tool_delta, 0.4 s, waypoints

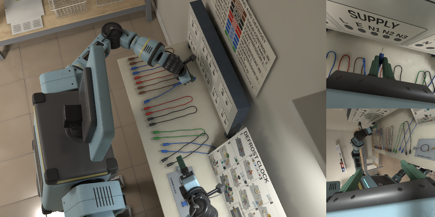R 58 1236 326, -23 55 81, 37 81 -45, 110. L 111 1495 860, 47 87 14, 30 -1 -95, 12. Base. Camera 1623, -2 91 42, 100 2 0

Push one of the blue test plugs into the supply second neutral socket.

R500500500500500500500 L499501506500500500488 B500500500
